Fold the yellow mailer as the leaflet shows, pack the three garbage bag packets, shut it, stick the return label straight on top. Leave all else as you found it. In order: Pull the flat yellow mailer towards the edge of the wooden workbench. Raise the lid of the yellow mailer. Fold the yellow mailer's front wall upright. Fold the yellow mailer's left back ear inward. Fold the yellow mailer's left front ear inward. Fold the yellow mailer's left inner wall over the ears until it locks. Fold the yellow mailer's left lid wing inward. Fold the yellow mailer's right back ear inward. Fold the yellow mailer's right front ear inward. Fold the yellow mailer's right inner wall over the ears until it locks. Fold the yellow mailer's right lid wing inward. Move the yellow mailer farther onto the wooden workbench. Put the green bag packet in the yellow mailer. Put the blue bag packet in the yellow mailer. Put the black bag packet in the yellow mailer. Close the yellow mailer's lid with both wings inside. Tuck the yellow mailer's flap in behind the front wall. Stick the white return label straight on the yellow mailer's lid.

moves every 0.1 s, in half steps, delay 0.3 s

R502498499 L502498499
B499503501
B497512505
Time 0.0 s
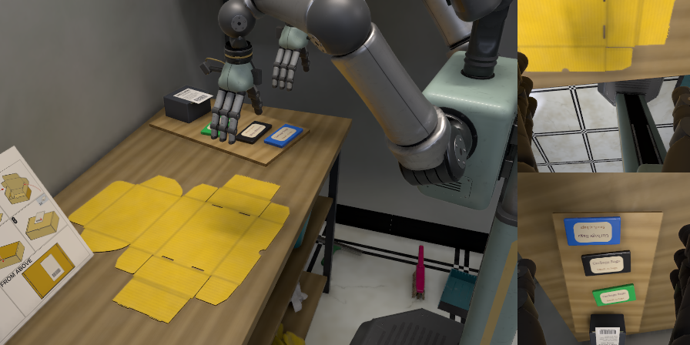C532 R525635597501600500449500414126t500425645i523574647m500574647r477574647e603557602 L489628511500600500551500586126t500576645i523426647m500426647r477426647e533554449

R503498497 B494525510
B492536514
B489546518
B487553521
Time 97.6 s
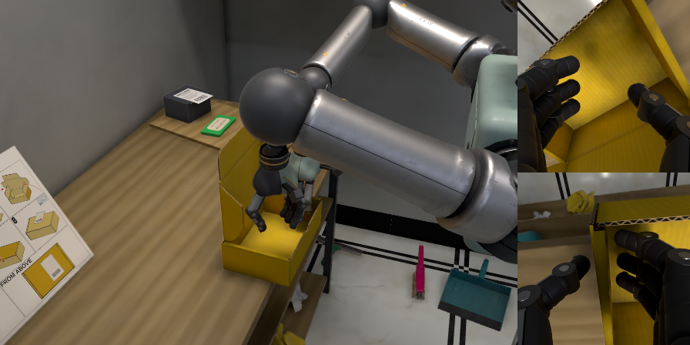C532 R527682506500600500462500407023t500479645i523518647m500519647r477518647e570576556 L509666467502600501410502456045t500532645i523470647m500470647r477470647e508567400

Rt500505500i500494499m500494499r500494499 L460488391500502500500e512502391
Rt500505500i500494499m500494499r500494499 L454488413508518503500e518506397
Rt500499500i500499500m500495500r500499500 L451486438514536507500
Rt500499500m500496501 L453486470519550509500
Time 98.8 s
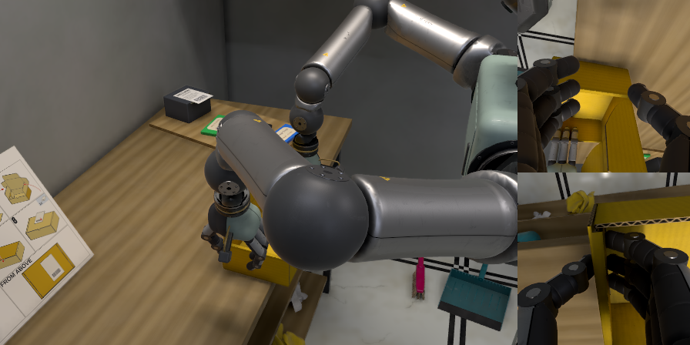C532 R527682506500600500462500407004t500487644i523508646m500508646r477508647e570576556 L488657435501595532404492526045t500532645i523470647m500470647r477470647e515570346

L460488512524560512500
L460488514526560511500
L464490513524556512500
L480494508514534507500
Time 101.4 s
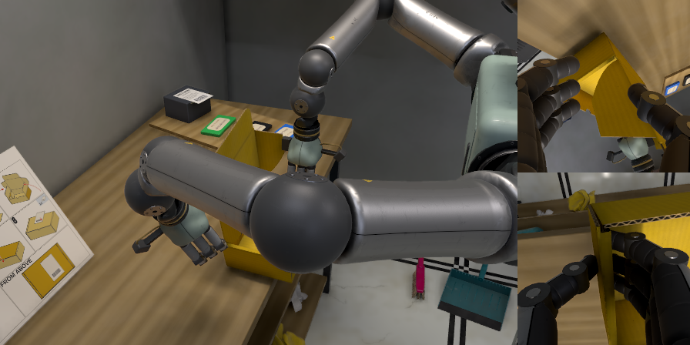C532 R527671506500600500462500407003t500488644i523509647m500509646r477509647e573571557 L472653440522582553449463578045t500532645i523470647m500470647r477470647e512573349

B522483514
B533475520
B542470525
B547466528
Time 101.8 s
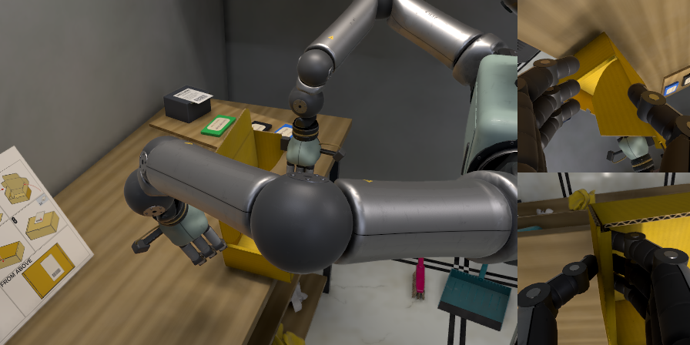C532 R526671506500600500463500407003t500488644i523509647m500509646r477509647e571571558 L471653440522582553449463577045t500532645i523470647m500470647r477470647e512573350

B548465529
B546467529
B541471525
B533477520
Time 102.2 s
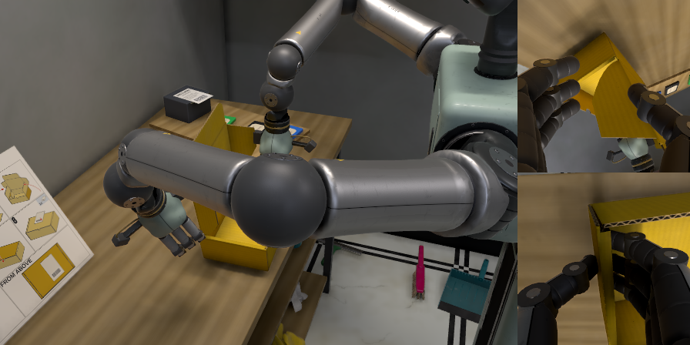C532 R508672518501600500470500405003t500488644i523509647m500509646r477509647e550571571 L459653447518582554443464574045t500532645i523470647m500470647r477470647e506574360

B522484514
B510492507
hold
hold
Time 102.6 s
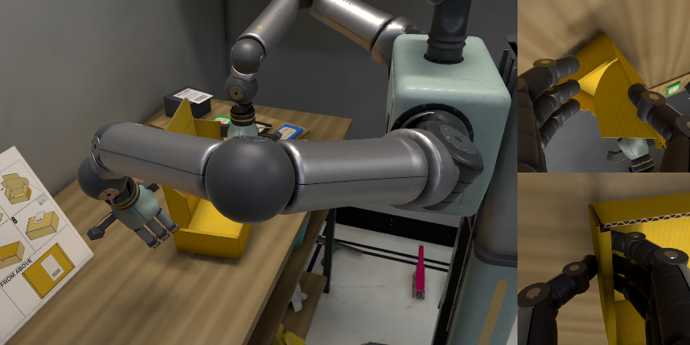C532 R491672526501600500477500403003t500488644i523509647m500509646r477509647e527571584 L446653452514582556438464569045t500532645i523470647m500470647r477470647e500573369

hold
Rt500527485i500480490m500482491
hold
hold
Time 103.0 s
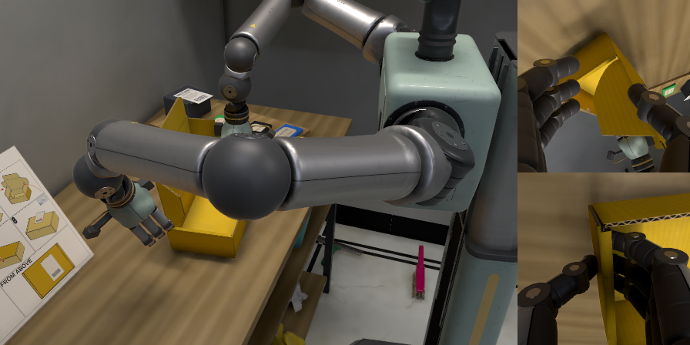C532 R487671527500600500478500402003t500488644i523509647m500509646r477509647e524571585 L444653453513582556437463568045t500532645i523470647m500470647r477470647e499573370

hold
hold
hold
hold
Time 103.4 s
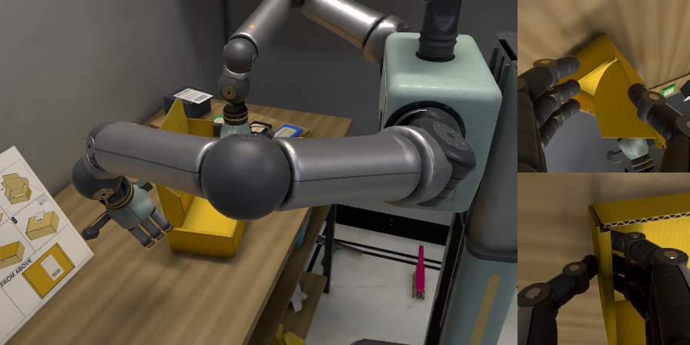C532 R486672528501600500478500402003t500488644i523509647m500509646r477509647e524571585 L443653453513582556437464568045t500532645i523470647m500470647r477470647e498573371

E488499
E464496
E438492
E426491
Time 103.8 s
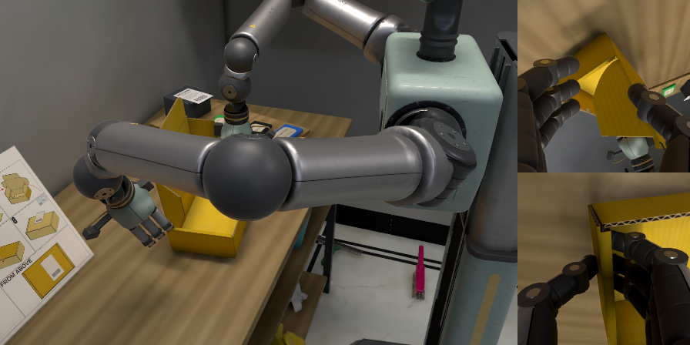C532 R487672527500600500478500402003t500488644i523509647m500509646r477509647e524571585 L444653453513582556437463568045t500532645i523470647m500470647r477470647e499573371

E437492
hold
hold
hold
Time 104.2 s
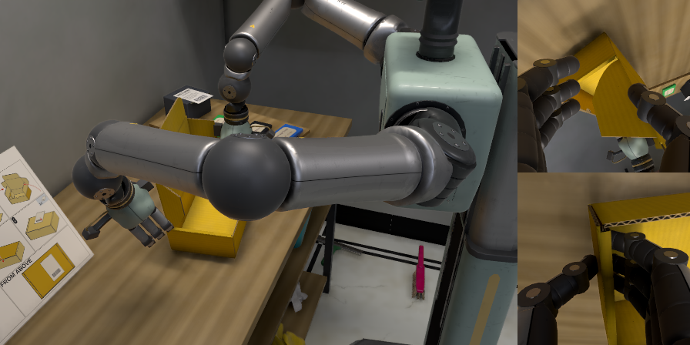C532 R487672527500600500478500402003t500488644i523509647m500509646r477509647e524571585 L444653453513582556437463568045t500532645i523470647m500470647r477470647e499573371

hold
Rt500526486m500482490r500479489
hold
hold
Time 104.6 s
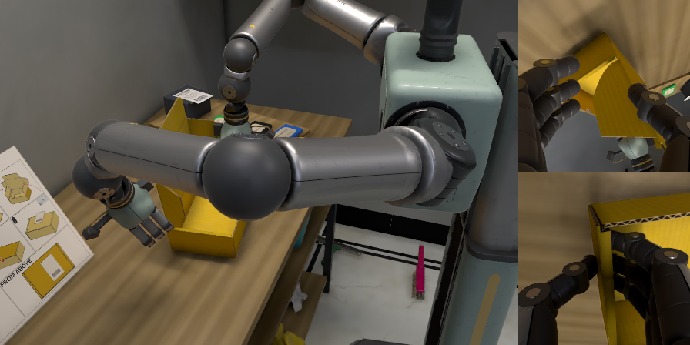C532 R487672527500600500478500402003t500488644i523509647m500509646r477509647e524571585 L444653453513582556437463568045t500532645i523470647m500470647r477470647e499573371

R517502482500494500500 L503498463500490500500
R528508466500488500500 L502498423500482500500e533524447
R526524467499490503500 L503496404501478502500
R515536479499494503500 L504498405500478500500
R509540492 L502498409500480500500
R503532501 L501500419498482501500e538526459
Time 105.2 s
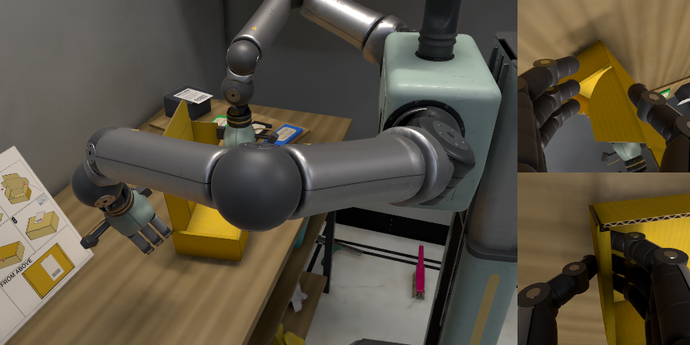C532 R489673524501600500483500401003t500488644i523509647m500509646r477508647e522572583 L444653445509582557432463564045t500532645i523470647m500470647r477470647e503576364

R502518503 L502498451498488501500e521522477
R502504503500500500500 L504498483
hold
hold
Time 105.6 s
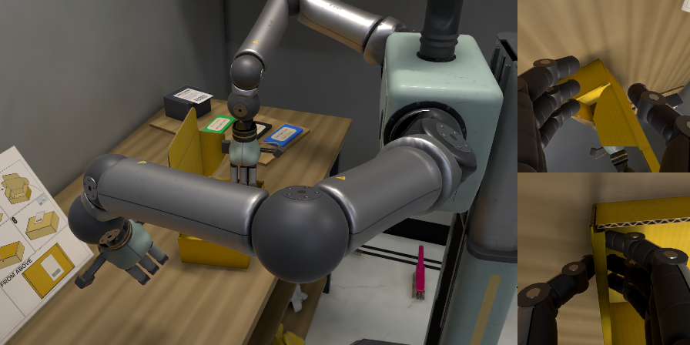C532 R491681521500600500485500401003t500487644i523508647m500508645r477508647e519577582 L444653425500582558423463552045t500532645i523470647m500470647r477470647e513581352

hold
hold
L504496502
R503498501
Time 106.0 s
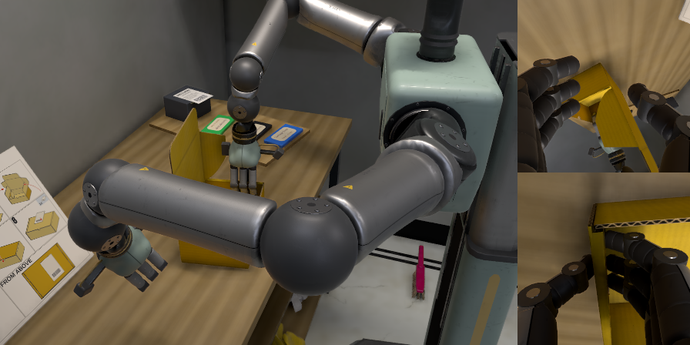C532 R491681521500600500485500401003t500487645i523508646m500508645r477508646e519577582 L444653423499582557422463551045t500532645i523470647m500470647r477470647e515582351

hold
R503498501
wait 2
Rt500515494i500490496m500491497r500490496
Rt500499500i500499500m500499500r500499500
Ri500501500m500501500r500501500
hold
Rt500500499i500501499m500501499r500501499
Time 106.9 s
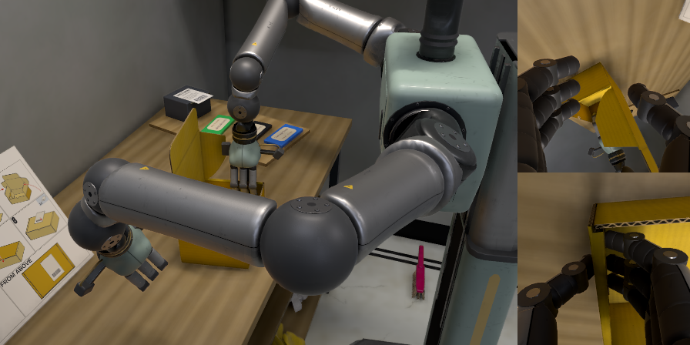C532 R491681521500600500485500401004t500487645i523508647m500508645r477508647e519577582 L444653423499582557422463551045t500532645i523470647m500470647r477470647e515582351

Ri500501499m500501499r500501499
Rt500496500i500505500m500505500r500505500
Rt500491500i500512500m500510501r500512500
Rt500488500i500513500m500512501r500513500
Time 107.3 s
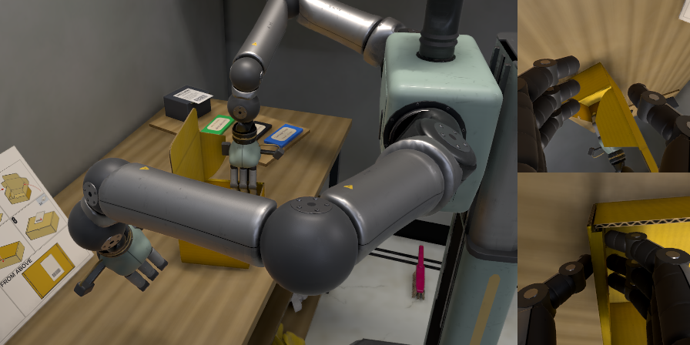C532 R491681521500600500485500401008t500484645i523510647m500510646r477510647e519577582 L444653423499582557422463551045t500532645i523470647m500470647r477470647e515582351

Rt500488500i500513500m500513501r500514500
Rt500489500i500512500m500512500r500512500
Rt500493500i500508500m500509500
Rt500497500
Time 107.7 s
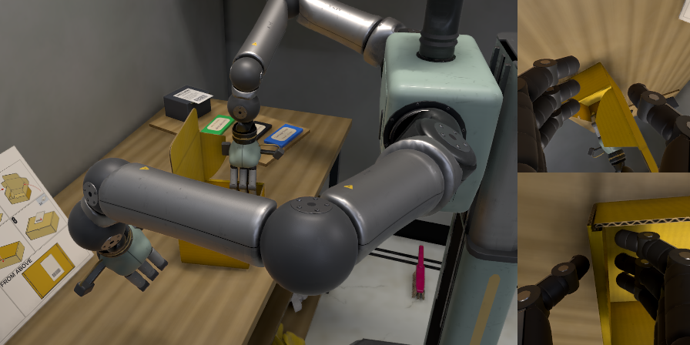C532 R491681521500600500485500401027t500475645i523521646m500520646r477521646e519577582 L444653423499582557422463551045t500532645i523470647m500470647r477470647e515582351

hold
hold
hold
hold
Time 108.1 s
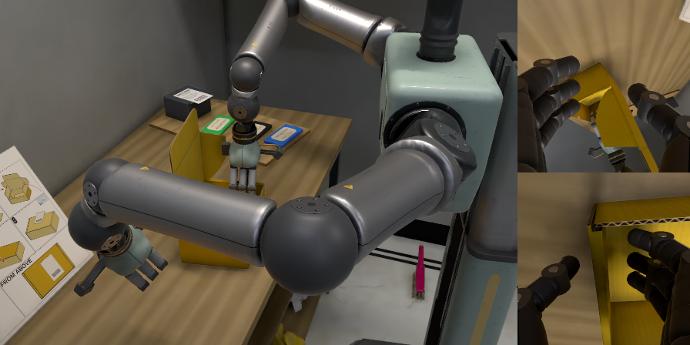C532 R491681521500600500485500401045t500468645i523530646m500530646r477530647e519577582 L444653423499582557422463551045t500532645i523470647m500470647r477470647e515582351

hold
R503484501
R503458501
R504438502e515462502
R503432501e517458501
R503446501e513470499
hold
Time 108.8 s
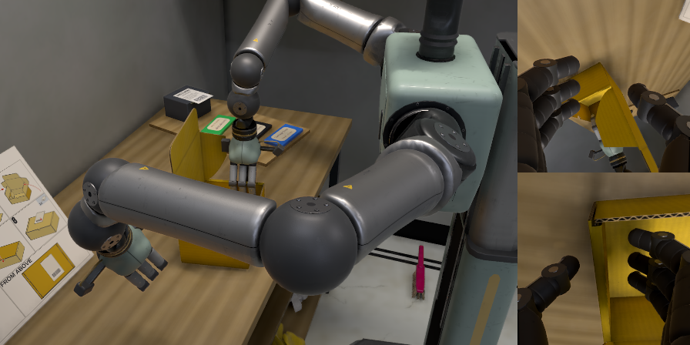C532 R491677521500600500485500401045t500468645i523530646m500530646r477531647e520575582 L444653423499582557422463551045t500532645i523470647m500470647r477470647e515582351

R501494502
hold
hold
R534492516t500497500i500504500m500504500r500504500
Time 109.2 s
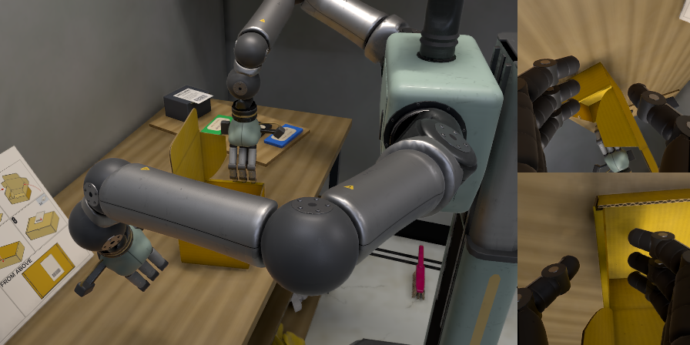C532 R492667521500600500485500401045t500468645i523530646m500530646r477531647e523568583 L444653423499582557422463551045t500532645i523470647m500470647r477470647e515582351

R563486533t500493500i500507500m500507500r500507500
R575482540t500490500i500510500m500510500r500510500
R566484546500498500500t500488500i500511500m500511500r500511500
R525490569504482500500t500488500i500512500m500512500r500512500e552482541
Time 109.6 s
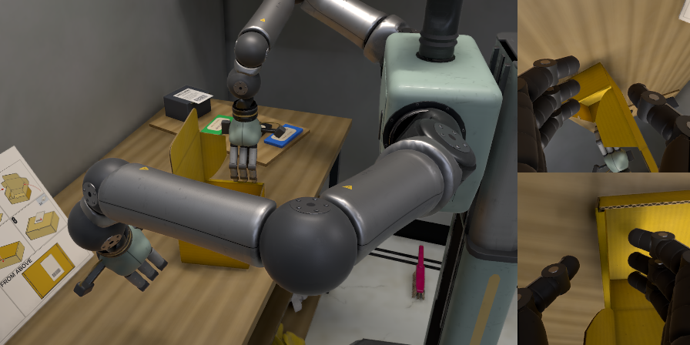C532 R494666522500600500485500401046t500467645i523531646m500531646r477531647e525568585 L444653423499582557422463551045t500532645i523470647m500470647r477470647e515582351

R478496596507466500500t500489500i500510500m500510500r500510500e552478534
R456498610507458500500i500507500m500507500e547494534
R455500613507456500500e542506533
R456498615507454503500e540508529
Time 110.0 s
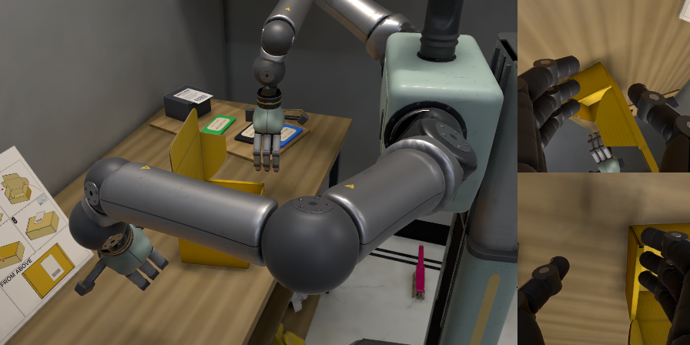C532 R505663534499600501491501400069t500456645i523543647m500543647r477543647e536566595 L444653423499582557423463551045t500532645i523470647m500470647r477470647e515582351

R456498615507454503500e535508525
R457498612508454502500 L503496501
R456498610508454502500
R454498611508456502500
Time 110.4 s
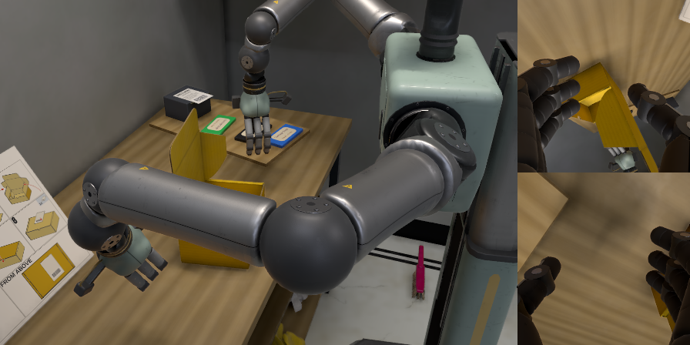C532 R495663558498600505523505403083t500449645i523550647m500550647r477549647e547566603 L444653423499582557422463551045t500532645i523470647m500470647r477470647e514582351

R457498612509456504500
R457498612509454504500
R455498613508454502500
R456498610508456502500
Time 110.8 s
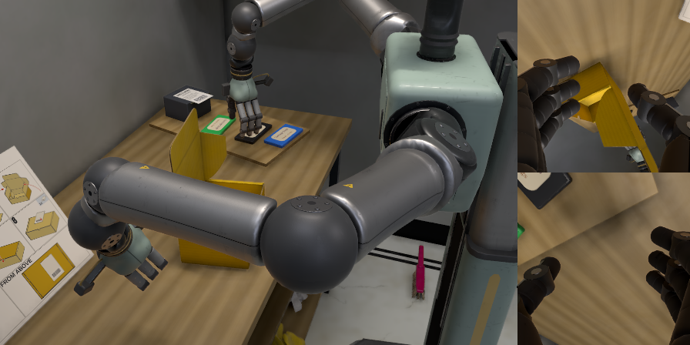C532 R485663583495600508554510417083t500449645i523550647m500550647r477549647e552568607 L444653423499582557422463551045t500532645i523470647m500470647r477470647e514582351

R453498610507454503500e485528502
R456506608506454501500e475540502
R461522600503460498500e456538490
R472554565493474488500
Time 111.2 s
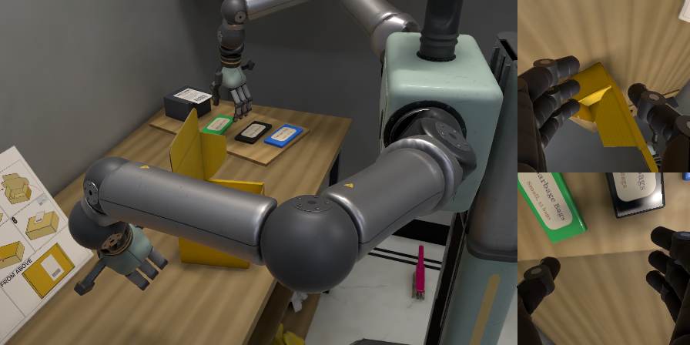C532 R475663608490599511579514440083t500449645i523550647m500550647r477549647e553570608 L444653423499582557422463551045t500532645i523470647m500470647r477470647e515582351

R487586525484490479500
R495570503488496484500
R498526497496498493500
hold
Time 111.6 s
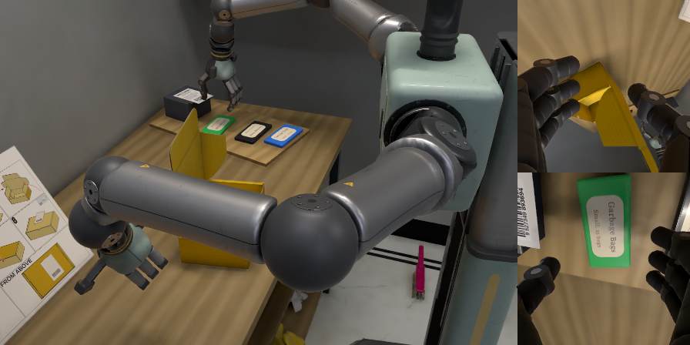C532 R467669628491599506593510464083t500449645i523550647m500550647r477549647e543579606 L444653423499582557423463551045t500532645i523470647m500470647r477470647e514582351

hold
hold
hold
hold
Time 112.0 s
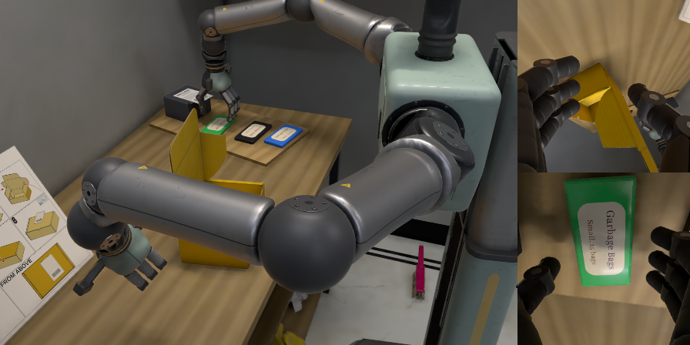C532 R466678628500600501594501465083t500449645i523550647m500550647r477549647e534585601 L444653423499582557422463551045t500532645i523470647m500470647r477470647e515582351

R501500497
hold
hold
hold
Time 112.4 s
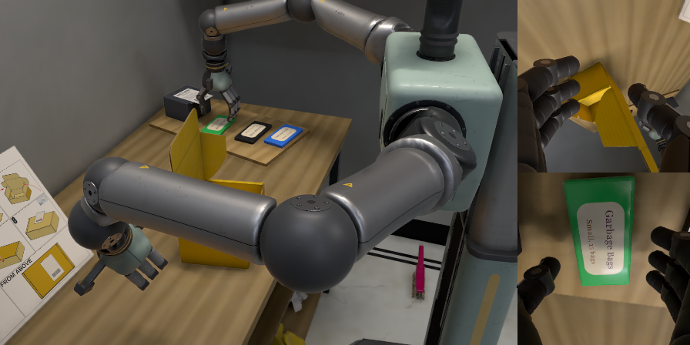C532 R466678628499600501594501465083t500449645i523550647m500550647r477549647e534585600 L444653423499582557422463551045t500532645i523470647m500470647r477470647e515582351

R497520488499502498500
R492540479498502497500e472538482
R495542484
R499532494
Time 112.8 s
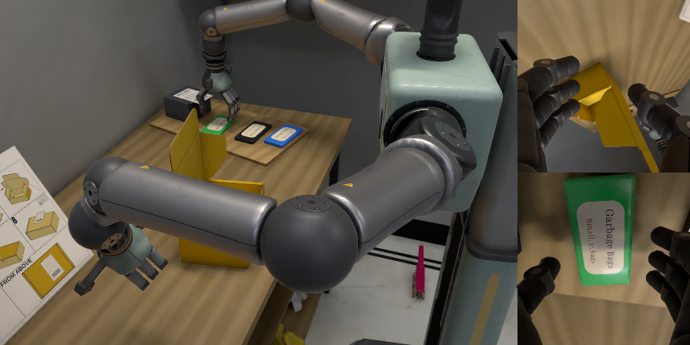C532 R466678628499600501594501465083t500449645i523550647m500550647r477549647e534585600 L444653423499582557422463551045t500532645i523470647m500470647r477470647e515582351

R502524499
R504522500
R504514500
hold
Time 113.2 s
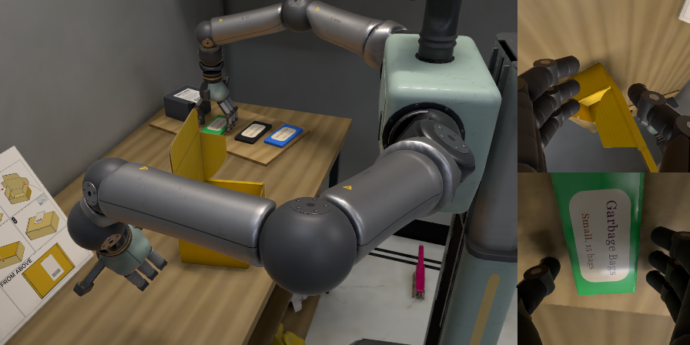C532 R464686625501600500593499464083t500449645i523550647m500550647r477549647e530591598 L444653423499582557422463551045t500532645i523470647m500470647r477470647e515582351

Rr500501500
hold
Rt500504500i500498500m500498500r500498500
R504506500t500507500i500494500m500494500r500494500
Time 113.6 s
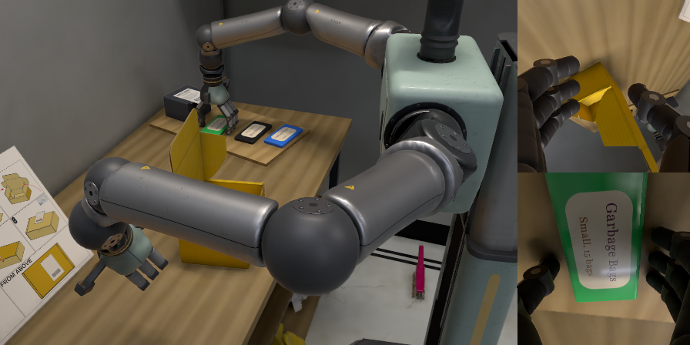C532 R464688625501600500593499464084t500448645i523550646m500550646r477549646e529592598 L444653423499582557423463551045t500532645i523470647m500470647r477470647e515582351

R504500500t500511500i500491500m500491500r500491500
R503500501t500512500i500488500m500488500r500488500
Ri500495500m500495500r500495500
Ri500495500m500495500r500495500
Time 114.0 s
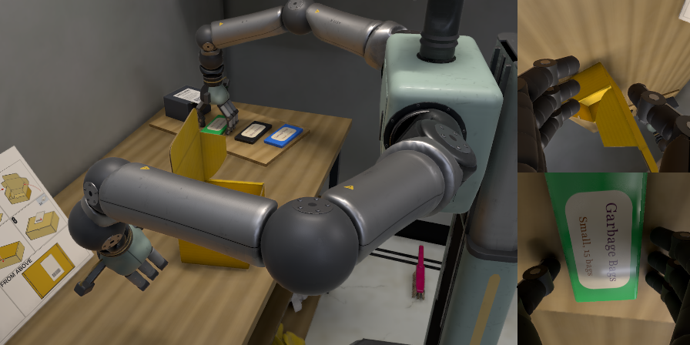C532 R464688625501600500593499464082t500449645i523549646m500549646r477549646e530592598 L444653423499582557422463551045t500532645i523470647m500470647r477470647e514582351

Rt500504500i500494500m500494500r500494500
Rt500518497i500486499m500487499r500486499
Rt500531492i500480497m500480497r500480497
Rt500531492i500481497m500481497r500481497
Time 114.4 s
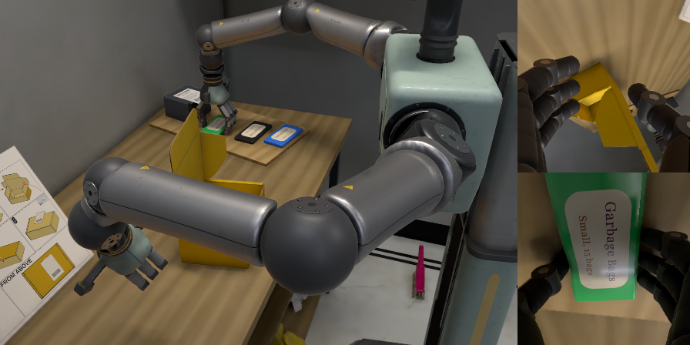C532 R464688625501600500593499464064t500458645i523540646m500540646r477539646e530592598 L444653423499582557422463551045t500532645i523470647m500470647r477470647e515582351

Rt500522494i500485497
Rt500511498i500489499m500489499r500490499
Rt500502501i500493500m500493500r500494500
Rt500499502i500495501m500495501r500496501
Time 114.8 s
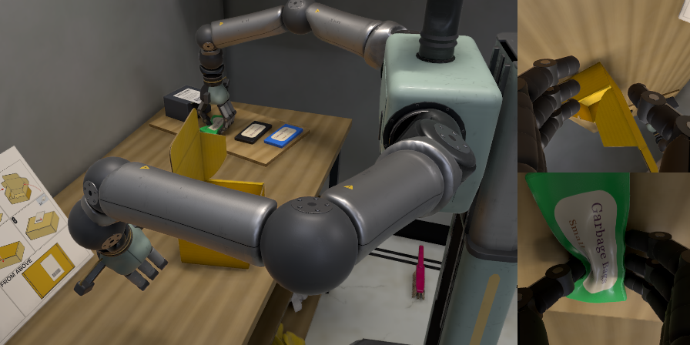C532 R464688625501600500593499464031t500477642i523526645m500525645r477524645e530592598 L444653423499582557422463551045t500532645i523470647m500470647r477470647e515582351

Rt500499501i500496500m500496500
Rt500500501i500497500m500496500r500497500
R503500501t500500501m500497500r500497500
R502490499t500500501i500498500r500498500
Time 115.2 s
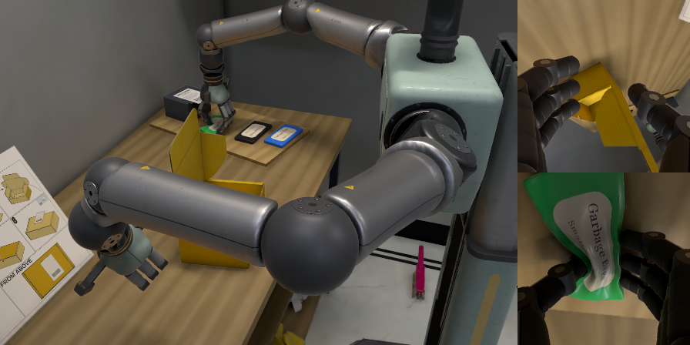C532 R464688625501600500593499464031t500474644i523523646m500523646r477522646e530592598 L444653423499582557423463551045t500532645i523470647m500470647r477470647e515582351

R502476499t500501500
R503458501501502502500m500498500
R504450500t500502499
R503468498501500502500
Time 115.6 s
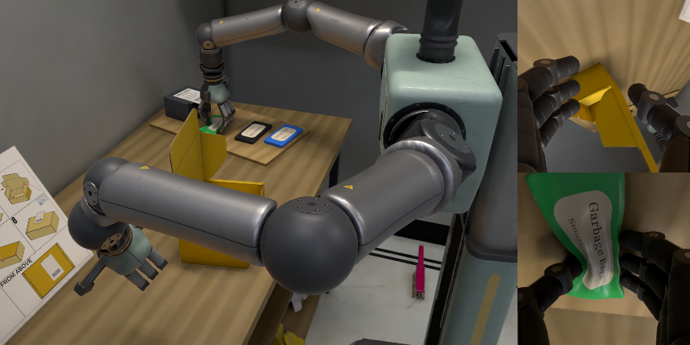C532 R464686625501600500593499464035t500470645i523523647m500523647r477522647e530591598 L444653423499582557422463551045t500532645i523470647m500470647r477470647e515582351

R503488498
Rt500501500
hold
hold
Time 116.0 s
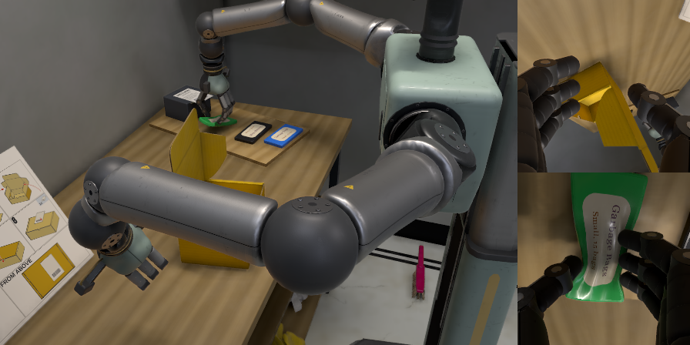C532 R464679625500600501593500464033t500470645i523521646m500521647r477522647e532587600 L444653423499582557423463551045t500532645i523470647m500470647r477470647e515582351

hold
R506496499
hold
hold
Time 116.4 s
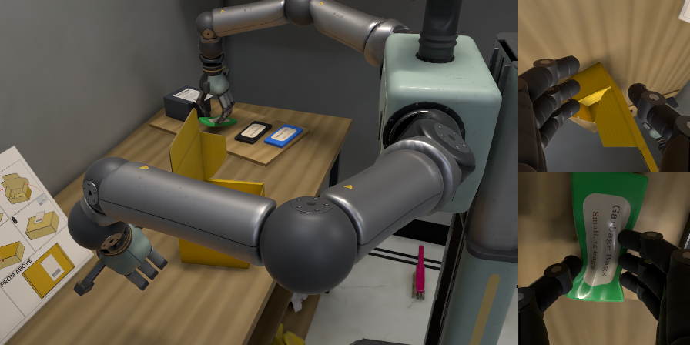C532 R464679625500600501593500464033t500470645i523521646m500521647r477522647e532587600 L444653423499582557422463551045t500532645i523470647m500470647r477470647e515582351

R507446496509500514500
R510398486519500526500
R527400452517496523500t500502500i500504500m500504500r500504500
R540434413509494511500t500499500i500508500m500508500r500508500
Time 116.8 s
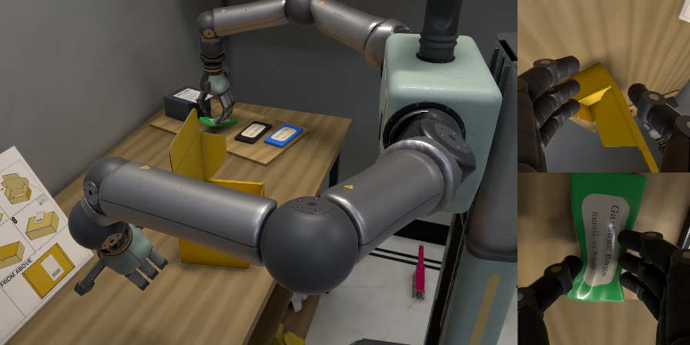C532 R465678625499600502593501464034t500470645i523521646m500521647r477522647e533587600 L444653423499582557422463551045t500532645i523470647m500470647r477470647e515582351

R541466389503492501500t500495500i500511500m500511500r500511500
R542488379497492495500t500491500i500512500m500512500r500512500e510482501
R547496376495492492500t500491500i500509500m500509500r500509500e499468491
R552496375494492490500e492470486
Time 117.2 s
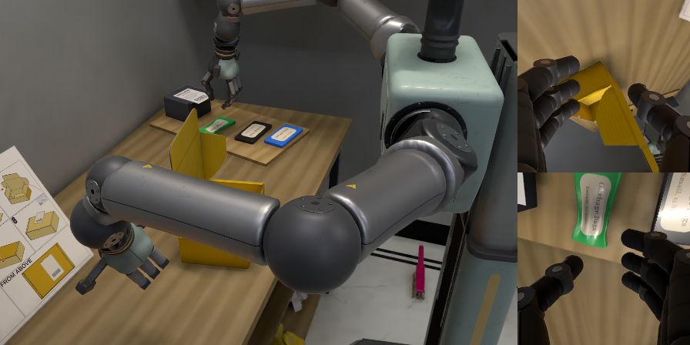C532 R470659612485598512593518467038t500471645i523526646m500526647r477526647e552577610 L444652423498582557423463551045t500532645i523470647m500470647r477470647e515582351

R553494374495492492500e484474482
R551494374495492492500e477464474
R549494375494492490500e466466469
R549496375494490490500e462474470
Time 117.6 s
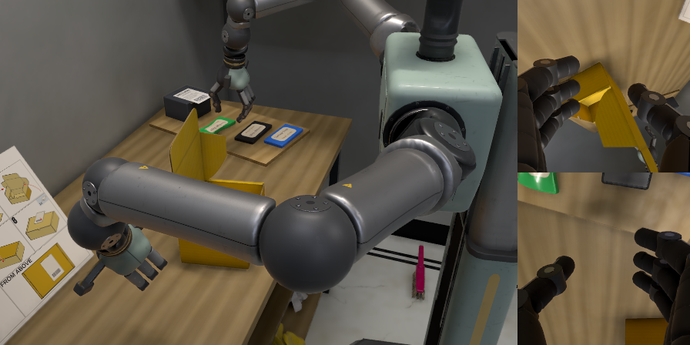C532 R480658586489599508595513472056t500463645i523536646m500536647r477536647e554572610 L444653423499582557422463551045t500532645i523470647m500470647r477470647e514582351

R549496375492490491500e460478466
R551496374493492493500
R549494375495492492500
R542496375495492492500
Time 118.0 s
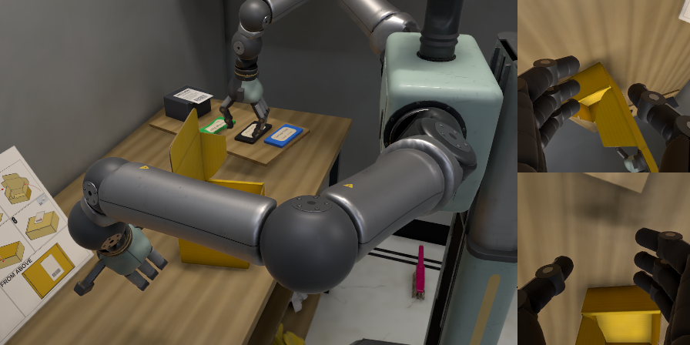C532 R491657559494600505597507479057t500462645i523537646m500536647r477536647e549566604 L444653423499582557422463551045t500532645i523470647m500470647r477470647e514582351

R515500373496494493500e426482424
R485504375497496495500e419484405
R460510376
R449514381
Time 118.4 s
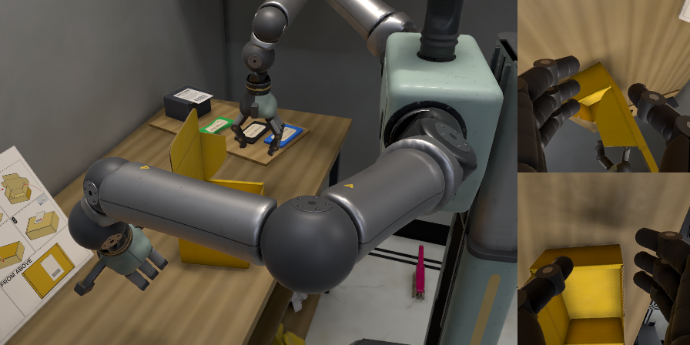C532 R500656532498600501599502484057t500462645i523537646m500536647r477536647e538561594 L444653423499582557422463551045t500532645i523470647m500470647r477470647e514582351

R442522388
R439536399e441526395
R449566426e450546416
R465598456e456568445
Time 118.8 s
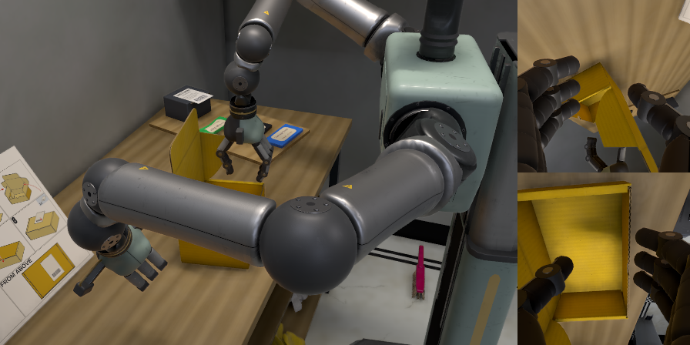C532 R490659505501600501599500485057t500462645i523537646m500536647r477536647e520560571 L444653423499582557422463551045t500532645i523470647m500470647r477470647e514582351

R480620484e462586470
R488624500
R497582507
hold
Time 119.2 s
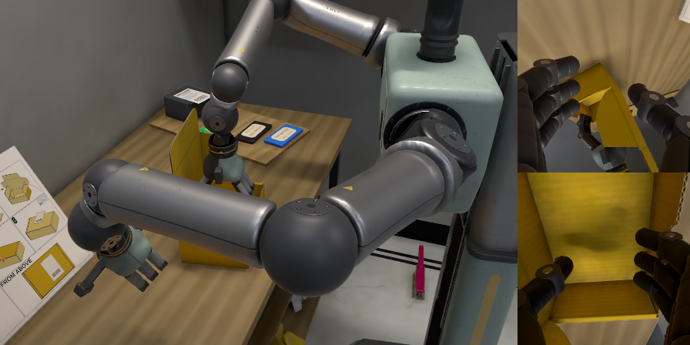C532 R481672490501600501599499485057t500462645i523537646m500536647r477536647e509569552 L444653422499582557422463551045t500532645i523470647m500470647r477470647e514582351

R502500503
hold
hold
hold
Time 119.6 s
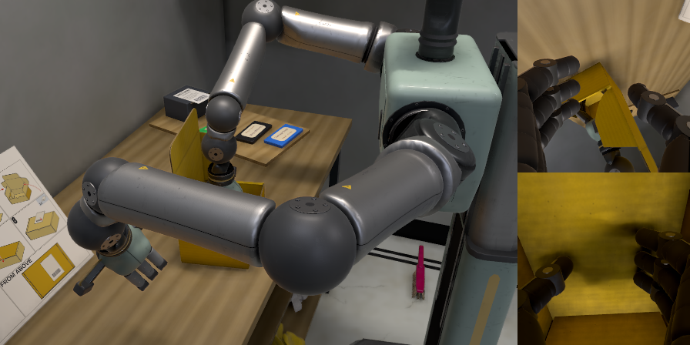C532 R479690490500600500599500485057t500462645i523537646m500536647r477536647e505581550 L444653423499582557422463551045t500532645i523470647m500470647r477470647e515582351

hold
R500500504
hold
hold
